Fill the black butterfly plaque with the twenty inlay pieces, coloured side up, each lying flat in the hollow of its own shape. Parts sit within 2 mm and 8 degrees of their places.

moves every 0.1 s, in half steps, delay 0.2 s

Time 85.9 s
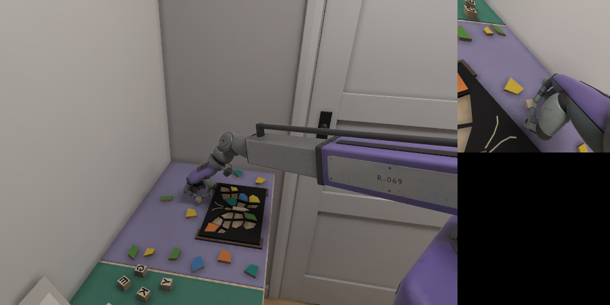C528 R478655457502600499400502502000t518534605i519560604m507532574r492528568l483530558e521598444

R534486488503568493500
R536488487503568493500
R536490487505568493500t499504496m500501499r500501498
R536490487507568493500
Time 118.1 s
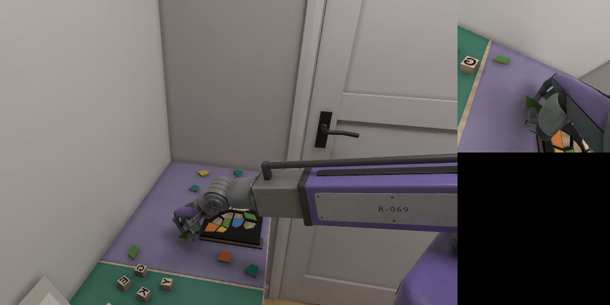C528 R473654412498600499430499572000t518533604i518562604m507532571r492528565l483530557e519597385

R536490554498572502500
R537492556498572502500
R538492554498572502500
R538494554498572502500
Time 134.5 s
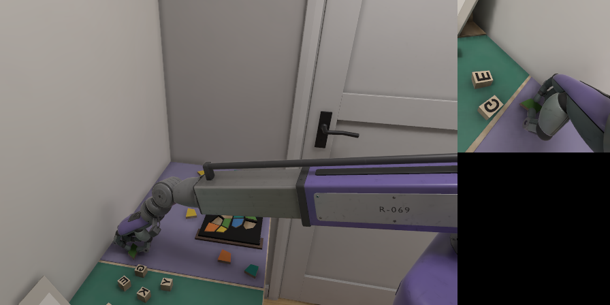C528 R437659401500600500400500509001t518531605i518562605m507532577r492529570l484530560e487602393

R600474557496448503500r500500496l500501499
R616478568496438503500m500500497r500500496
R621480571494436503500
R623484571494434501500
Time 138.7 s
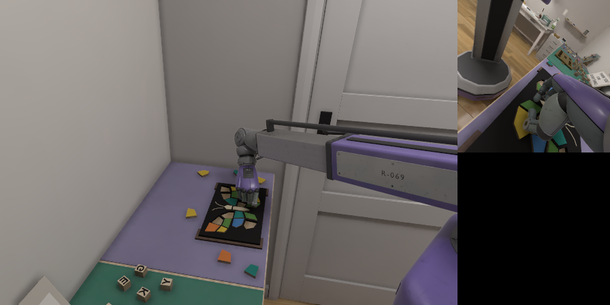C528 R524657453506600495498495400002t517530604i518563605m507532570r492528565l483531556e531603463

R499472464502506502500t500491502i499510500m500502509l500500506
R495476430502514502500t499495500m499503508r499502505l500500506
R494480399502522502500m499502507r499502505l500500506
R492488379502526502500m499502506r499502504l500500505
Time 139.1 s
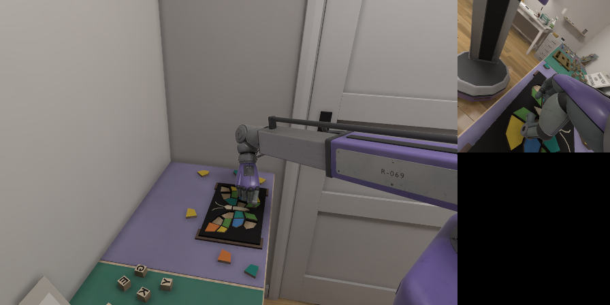C528 R523653448506600496495496400017t517522606i517573606m507534580r492529571l483531562e532599460

R491492374505526503500m500501503r500501503l500501504
R491500374503526504500
R491504376503526504500r500500501l500501502
R491510374503528504500l500501502
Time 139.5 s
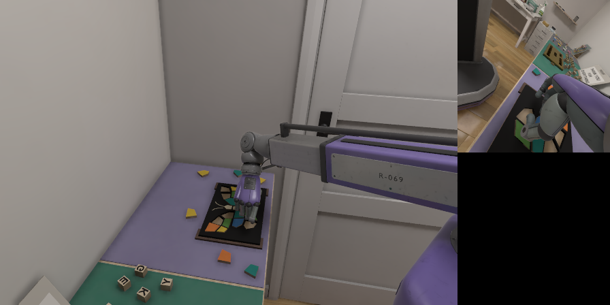C528 R521651424504600498478499402019t516521605i517575606m506536586r491532577l482531568e537595438

R489512376503526504500
R491520386501524504500
R492524400501522504500
R495526430501516504500
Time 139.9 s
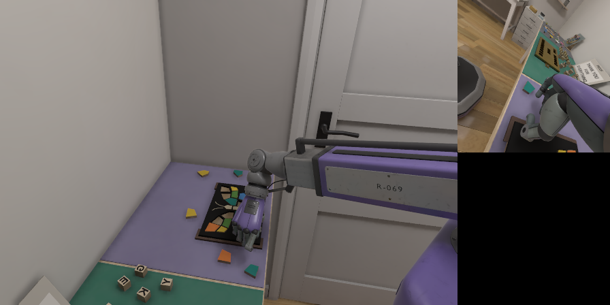C528 R519653399502600500461501408019t516521605i517575606m506536586r491532578l482532570e543595413

R499522462
R499518486
R502514498
hold
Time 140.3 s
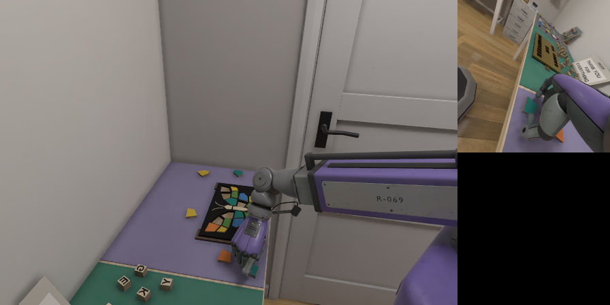C528 R518658387501600500453501412019t516521605i517575606m506536586r491532578l482532570e546598398

R502504502
hold
hold
hold
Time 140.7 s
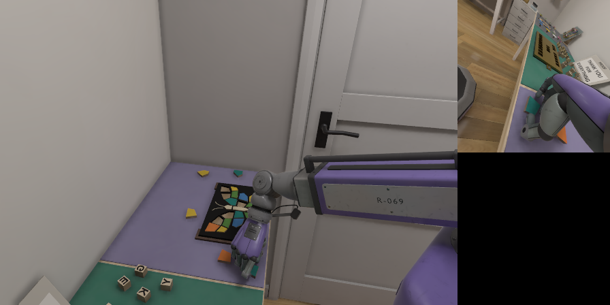C528 R518660387500600500453500412019t516521605i517575606m506536586r491532578l482532570e546600398

R502502500t501503499i500496499
R502506500500498500500t501507499i501493499
Rt501510499i501490499
Rt500501500i500499500
Rt500501499i500498499m500499497r500499497l501500498
Rm500498496r500499496l501499496
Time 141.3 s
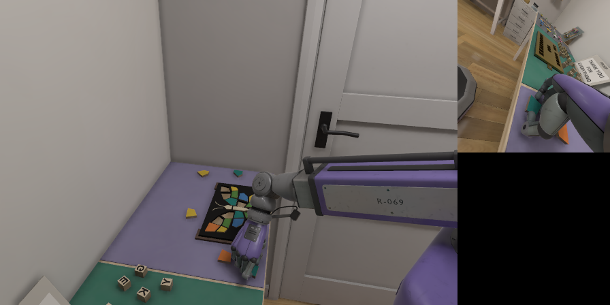C528 R518661386500600500454500411011t517527604i517569605m506536586r491532578l482532570e546601398

Rt500503499i500497499m500498496r500499496l502499496
Rt500503499i500497499m500498496r500499496l501499496
Rt501504499i501496499m500498496r500499496l501500496
R502496500t501505499i501496499m500499496r500499496
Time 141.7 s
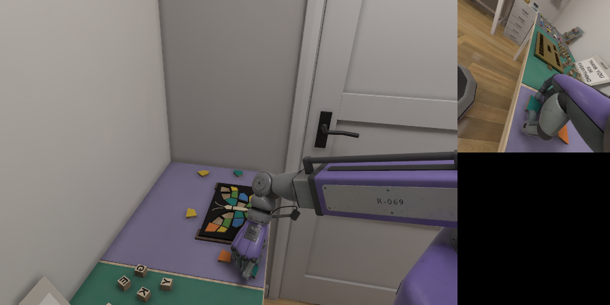C528 R518661386500600500454500411009t517527603i518568604m506535583r491531575l482531566e546601398

R502490500i501495499m500499496r500499496l501500496
R500484502t500505498m500499496r500499496l501500496
R500480510500508500500t500505498m500499496r500499496
R499480518500522500500t500506498i501494498m500499496r500499496l501500497
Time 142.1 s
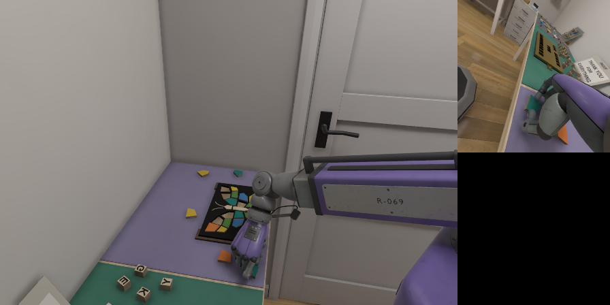C528 R518660386500600500454500411006t518528604i518567604m506533578r491530571l483531562e546600398

R497478537502542498500m500499496r500500496
R492480556504560497500
R485482572504570497500i501493497m500500497r500500497
R482484579506576499500
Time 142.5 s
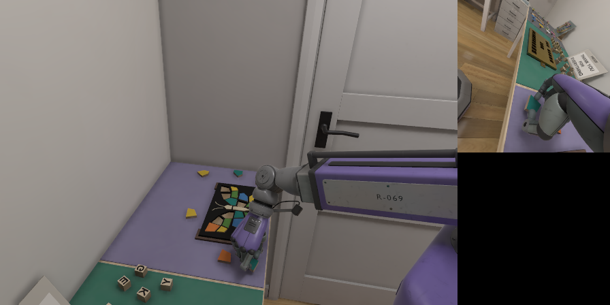C528 R518656390501600500441501419006t518529604i518567605m507532573r492529567l483531558e549597399

R478486579508576499500
R478488579508576499500
R480490579508576499500
R483492574508576501500
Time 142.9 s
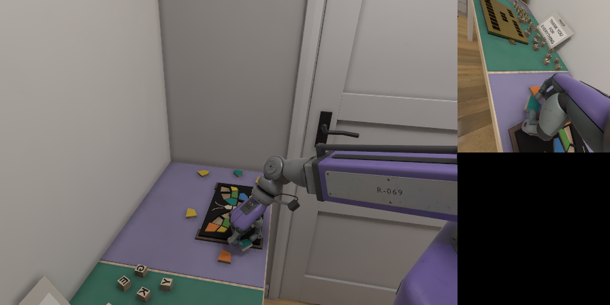C528 R514653405504600502409505458005t518529604i518567605m507532570r492528565l483531557e553593403

R488492569510576500500
R491492563510574500500
R498494557512576500500
R504494552512576500500
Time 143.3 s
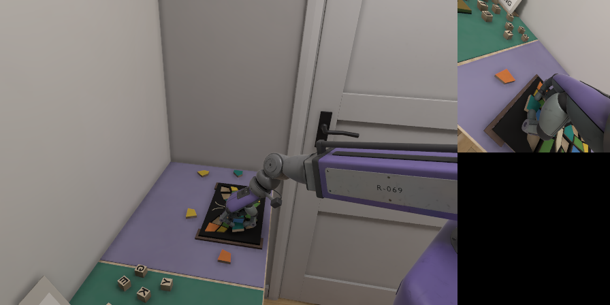C528 R510652420507600504401507509006t517529604i518567605m507532570r492528565l483531557e552592403

R512494545513576502500
R519496539513574502500
R525498534514574501500
R527498534514576499500
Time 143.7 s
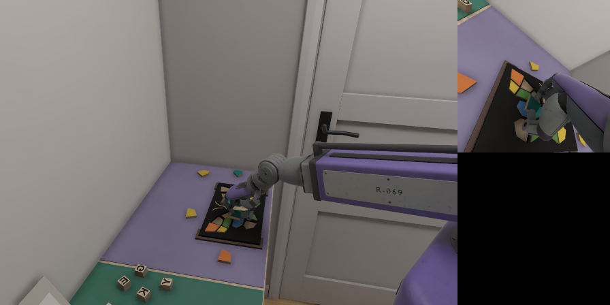C528 R511651431510599506419505558005t517529604i518567605m507532570r492528565l483531557e549591399

R521498539514576501500
R515500548514576501500
R506502554514576501500
R501504559514574501500
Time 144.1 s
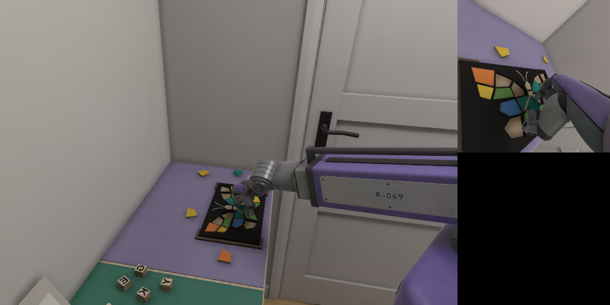C528 R515650438512599508458498591005t517529604i518567605m507532570r492528565l483531557e544593396

R498508555514568501500
R498510547514560501500
R500512531510540500500
R501512518506522499500
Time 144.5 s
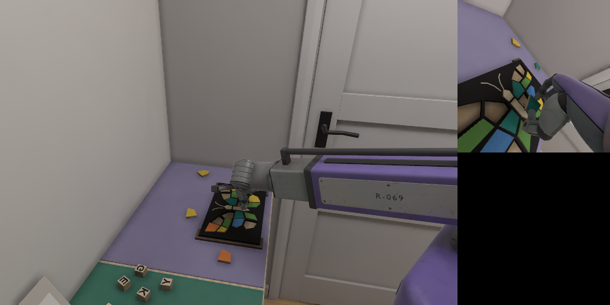C528 R516651449514598510507489599005t517529604i518567605m507532570r492528565l483531557e530597402

R503510508
hold
hold
R502500500
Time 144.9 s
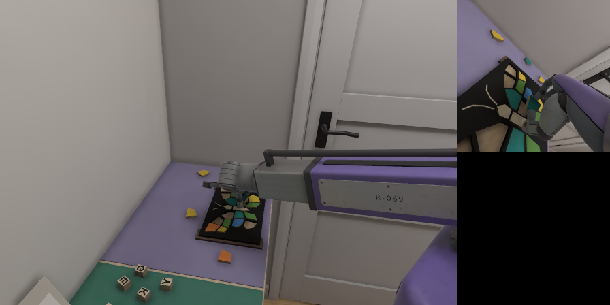C528 R515654454516598512526484595005t517529604i518567605m507532570r492528565l483531557e523601407

hold
hold
hold
R498504498500500498500
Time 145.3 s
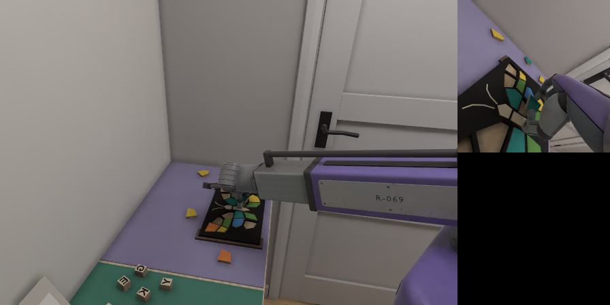C528 R516654454517598512526484595005t517529604i518567605m507532570r492528565l483531557e523601407

R496512499501500494500
R498514500
R500510500
R500504500
R498500500
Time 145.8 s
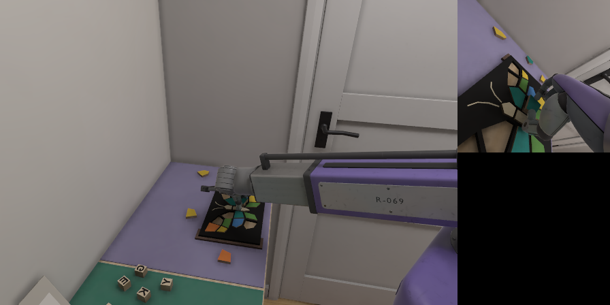C528 R515656454520597513526482595005t517529604i518567605m507532570r492528565l483531557e521603406

R500498498499500506500
R502500498498500511500
R504502499495500515500
R504504501493500516500
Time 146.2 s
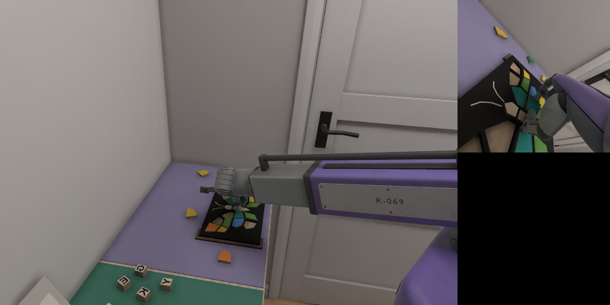C528 R514657454518597513526483595005t517529604i518567605m507532570r492528565l483531557e521604406

R504500501494500509500t500505499m500501499r500500497
hold
R502498500
hold
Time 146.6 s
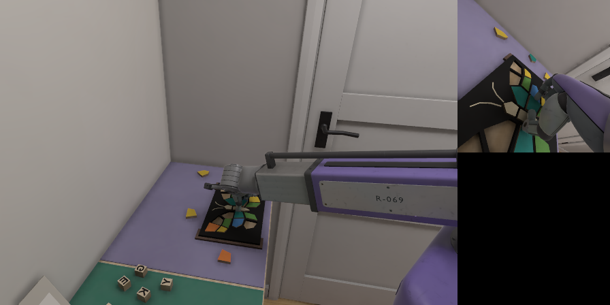C528 R514658453510599509527489596006t517529604i518567605m507532570r492528565l483531557e525602408

hold
R502500500498500502500t500503499i501497498r500500499
R502500502497500505500t500499500i500499500r500500501l500500501
R502498502i500501500r499500500l500500501
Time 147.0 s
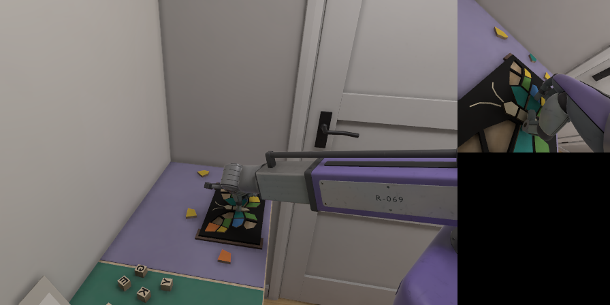C528 R514658453510599508527489596006t517528605i518567605m507533570r492528564l483531556e525602408

R502494500r500500499l500500499
R502488500t500498500i500502500m500500501r500501500l500500501
R502482502500498500500t500495500i499505500m500501508r500500503l500500503
R508476509500490500500t500494500i499506500m500502509r499502509l500500509
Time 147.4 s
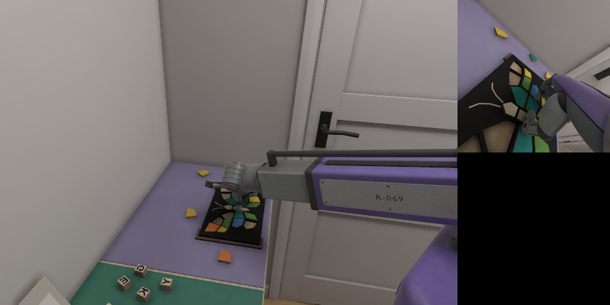C528 R514658453508599507527491596007t517528605i518567605m507533570r492528565l483531557e526602408

R514472520498480500500m500502509l500500506
R526474542494460501500m500503508r500501505l500501509
R534480561492442499500m500502507r500501503
R540488572492432501500m500501503r500501503l500501505
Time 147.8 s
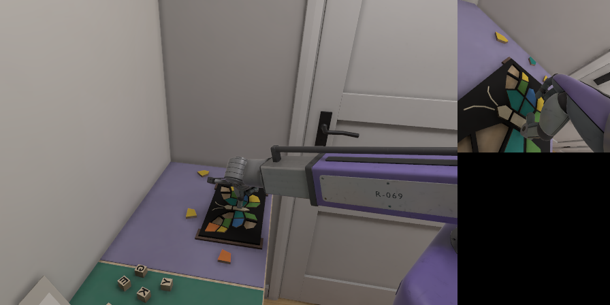C528 R515653455508599507521492597016t517522605i517573605m507534578r492530572l483531563e529598409

R542494574492428501500m500501502r500501503
R544500575494426503500m500501502l500501502
R542504576494428503500l500501502
R543508578495428505500
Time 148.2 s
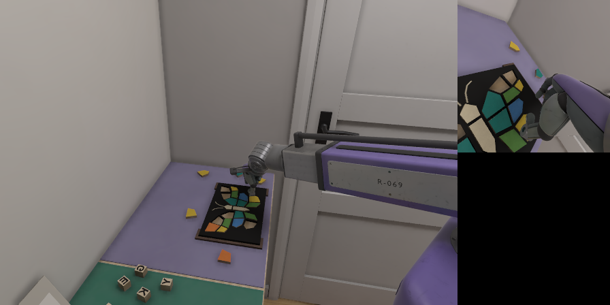C528 R522651468506600503477499597018t517522605i517574605m507536584r492531577l482531568e545594423

R543512578497428505500m500500501
R540518572497434505500l500500501
R534522561497442505500
R524524542499460504500
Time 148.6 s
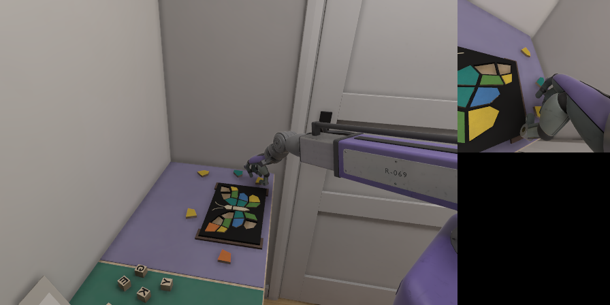C528 R530653484503600501433501574018t517522605i517574605m507537586r492531578l482532570e562595444

R512522522500478502500
R505518507
R502514500500496500500
R502508498
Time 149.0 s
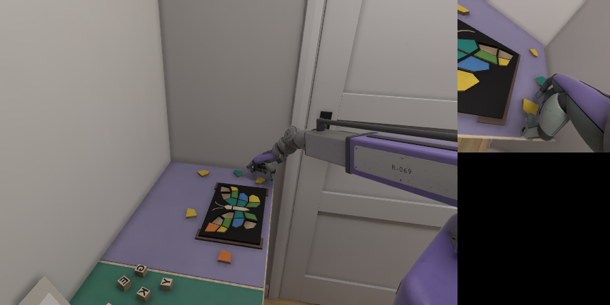C528 R535658493500600500414500551018t517522605i517574605m507536586r492531578l482532570e569600459

hold
hold
hold
R500502500t500503499i500497500
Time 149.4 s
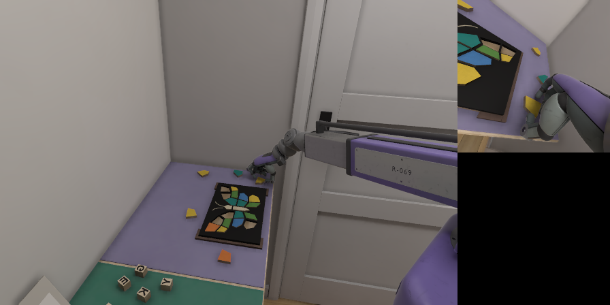C528 R535660493500600500413500550018t517522605i517574605m507536586r492531578l482532570e570602460

R500506500t501507499i501493500
Rt500510499i501490499
Rt500501500i500499500
Rt500502499i501498499m500499497r500499497l501500498
Rt500503498i500497498m500498496r500499496l501499496
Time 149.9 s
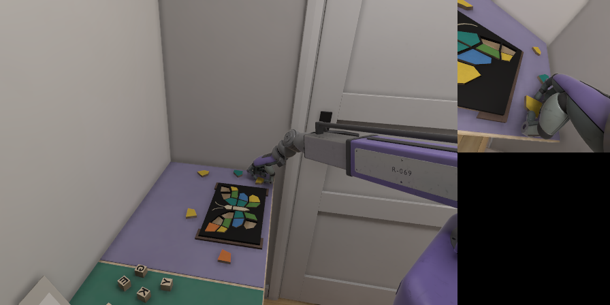C528 R535661493500600500413500550010t518527604i518568605m507536586r492531578l482532570e570603460

Rm500498496r500499496l502499496
Rt500503499i500497499m500498496r500499496l501499496
R502498500t501504499i501496499m500498496r500499496l501499496
R502496500t501505499i501495499m500499496r500499496l501499496
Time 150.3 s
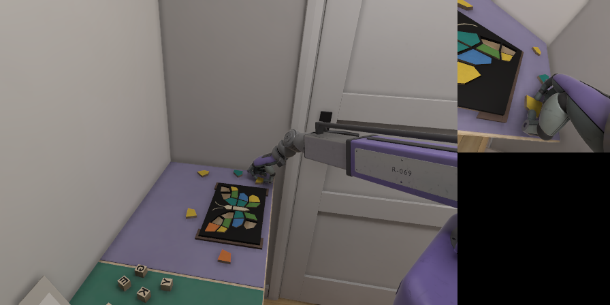C528 R535661493500600500413500550007t517528603i518567604m507535583r492530575l483531567e570603460

R502490500t501506498m500499496r500499496l501500496
R500482498t500506498i501494498m500499496r500499496
R488472490498494502500m500499496r500499496l501500497
R473466476495486505500m500499496r500499496l500500498
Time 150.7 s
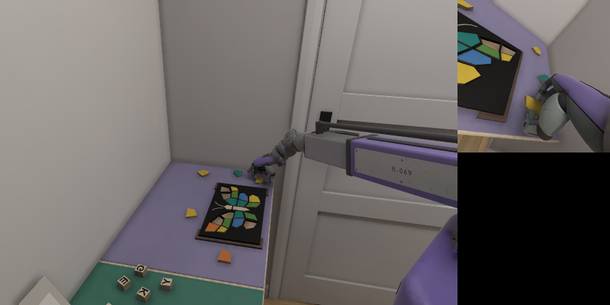C528 R535660493500600500413500550006t518529604i518566605m507533578r492529571l484530562e570602460

R445464455491472508500m500499496r500499496l500500498
R419466436488458512500
R405474424486450515500m500500497r500500497l500501499
R400484419485448517500
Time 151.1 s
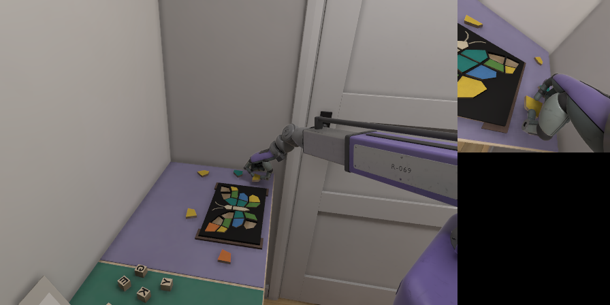C528 R529654488498600497409499541005t518529604i518566605m507532573r492528567l483530558e567598460

R407496424487452519500
R421506435489458518500
R445514455492470514500r499501498
R469518475496484509500
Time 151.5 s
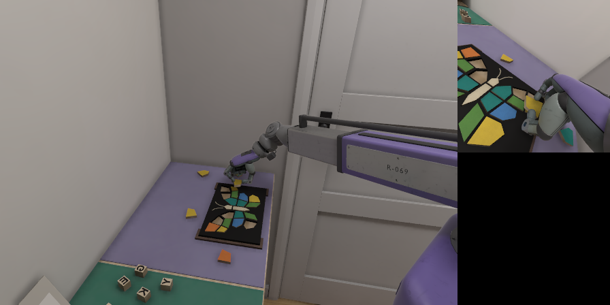C528 R509651473491599486401492509005t518529604i518566605m507532571r492528565l483531557e554598459

R488514490
R499506496498498502500
R502502500
hold
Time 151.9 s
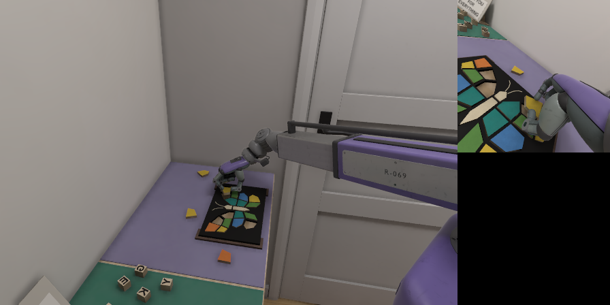C528 R501654466486597481401485495005t518529604i518566605m507532570r492529564l483531557e548603460

hold
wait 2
R502504500502498500500
R502510502
R502512502502498500500
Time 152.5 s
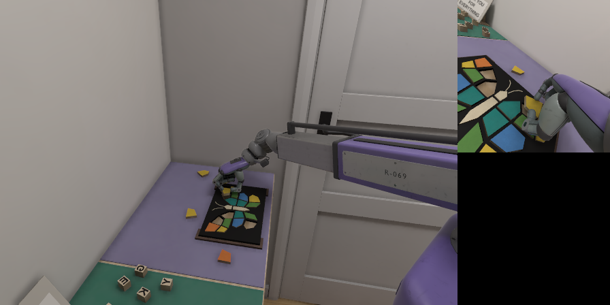C528 R501654466486597481401485495005t518529604i518566605m507532570r492529564l483531556e548603460

R502510502
R502504502
R503500504
R505500503504500499500
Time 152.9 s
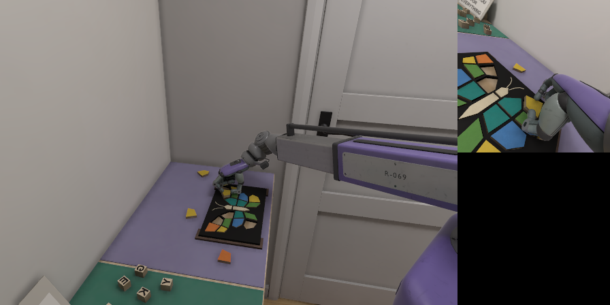C528 R501657466487597482401485493005t518529604i518566605m507532570r492529564l483531556e547605460

R504500499509500496500
R504502497511500492500
R502502498510500488500
hold
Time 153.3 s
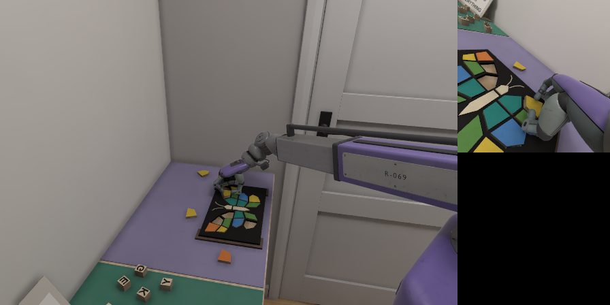C528 R502657467488598484401487493005t518529604i518567605m507532570r492529564l483531556e547605460

hold
R502498500
hold
hold
R502498500502500498500t500503499i500496498r500500499
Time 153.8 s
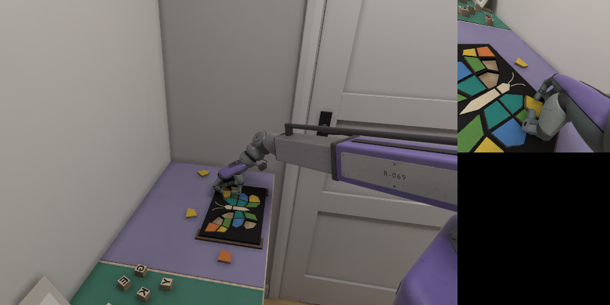C528 R502658467493599489401492492005t518530604i518567605m507532570r492529564l483531556e545603458

R500500500t501500500i501500500r500500501
R500498500502500498500t500499500i500501500r499500500
R502496500t500499500r500500499
R502488498t499498500i499502500r500500499
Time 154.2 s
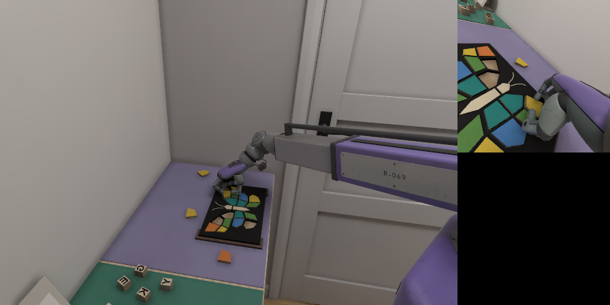C528 R502658467494599489401493492005t518529604i518567605m507532570r492529564l483531557e545603458

R502480502t499495500i499505500m500501508r500501504l500499505
R506472513504504499500t499492502i499507500m500502509r500501506l500499507
R512468534508508497500t499491502i499509500m500502509l500500506
R523472569513516495500i499506500m499503509r500500506l500501504
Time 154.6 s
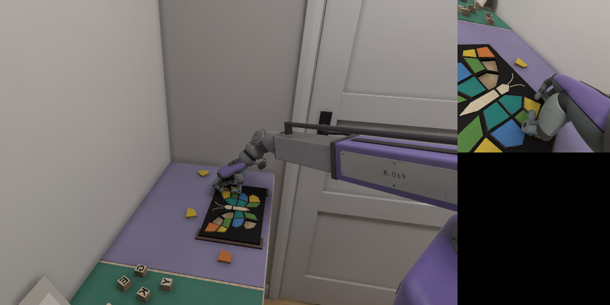C528 R502656467495599490401494492008t518527604i518569605m507532572r492529566l483531558e545601457

R531480600519522492500m499503507r500500505l500502508
R536494619523526492500m500502505
R537504623527528491500m500501503r499501503l500501502
R536518615525526493500l500501502
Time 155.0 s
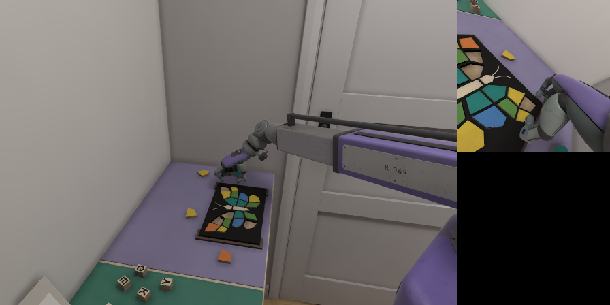C528 R505651480497600498400497502022t517519606i517578605m506535584r492529574l482531565e547596463

R533526602524524496500r499501501l500501502
R523530569518516497500r500501501
R513528536510508498500
R505522513506504499500
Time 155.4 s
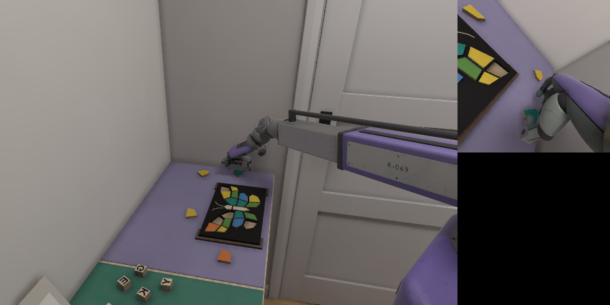C528 R512654504503599514402500519023t517518606i517578605m506536587r491530577l482532569e550598473

R503514504
R502506498
R502502498
hold
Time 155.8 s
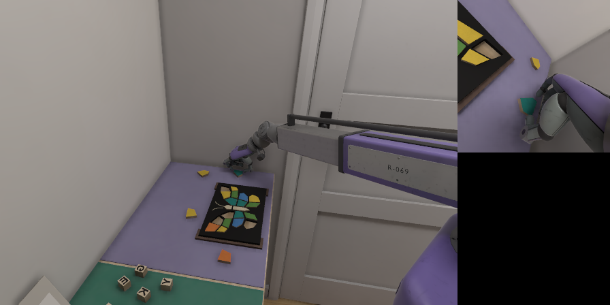C528 R514659509505598519403500523023t517518606i517578605m506536587r491531578l482533570e550603475

hold
R502498500
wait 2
R502502500t500503499i500496500
R502506500t501506498i501493500
